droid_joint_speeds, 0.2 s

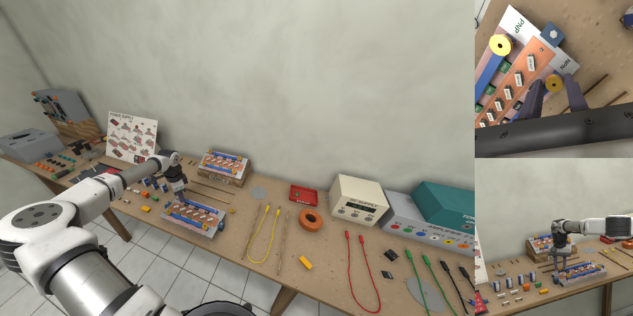R joints -53 101 106 89 78 74 -139, 794 108 58, 0 0 -100, 96 28 0, 32. Torso joints 610. Base. Camera 255 -22 637, 78 -21 -59, -25 -97 0

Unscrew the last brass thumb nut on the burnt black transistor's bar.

[-0.02, -0.08, -0.09, 0.00, 0.08, 0.08, 1.95, 0.71, 0.000, 0.000, 0.000, 0.00]
